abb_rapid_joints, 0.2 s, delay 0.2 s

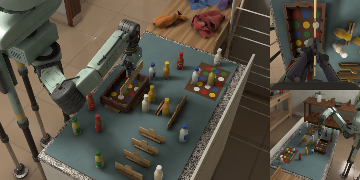R joints 40 112 -65 121 122 -96 -2, 542 173 165, 1 4 -100, 100 0 1, 3. Torso joints 613. Base. Camera 1096 -781 1273, -33 58 -74, 87 49 0
MoveAbsJ [40.4,111.8,-64.8,120.9,121.5,-96.2,-2.3], vmax, fine, tool0;
g_MoveTo 3.4;
Set_torso [612.9];
Set_base [0.0,0.0,0.0];

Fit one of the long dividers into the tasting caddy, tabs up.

MoveAbsJ [41.0,109.6,-67.2,126.1,119.3,-93.0,0.5], vmax, fine, tool0;
g_MoveTo 0.5;
Set_base [-0.1,0.0,0.0];
